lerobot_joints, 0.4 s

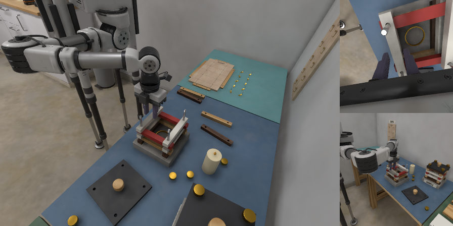R joints 77 95 -85 132 -83 90 -51, 589 -66 150, 0 0 -100, 96 29 0, 31. Torso joints 653. Base. Camera 985 -347 613, -52 51 -69, 66 75 6
{"j1.pos": 77.0, "j2.pos": 95.1, "j3.pos": -85.2, "j4.pos": 132.1, "j5.pos": -83.3, "j6.pos": 90.1, "j7.pos": -51.4, "grip.pos": 28, "t1.pos": 652.9, "forward.pos": 0.0, "left.pos": 0.0, "turn_left.pos": 0.0}

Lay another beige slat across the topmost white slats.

{"j1.pos": 69.1, "j2.pos": 102.5, "j3.pos": -76.7, "j4.pos": 127.1, "j5.pos": -72.3, "j6.pos": 92.8, "j7.pos": -32.6, "grip.pos": 28, "t1.pos": 652.9, "forward.pos": -0.2, "left.pos": 0.1, "turn_left.pos": 0.0}
